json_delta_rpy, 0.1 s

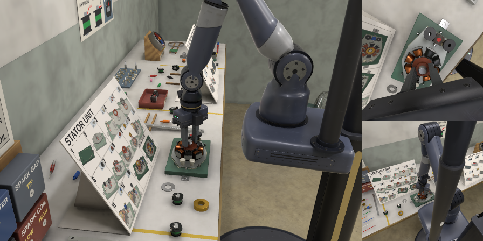R 345 59 870, 0 0 -100, -62 -79 0, 31. Base. Camera 148 1086 1483, 19 -87 -46, -97 -22 2

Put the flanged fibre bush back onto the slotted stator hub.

{"arm": {"position": {"x": -0.9, "y": -0.3, "z": -3.3}, "grip": 0.26}}
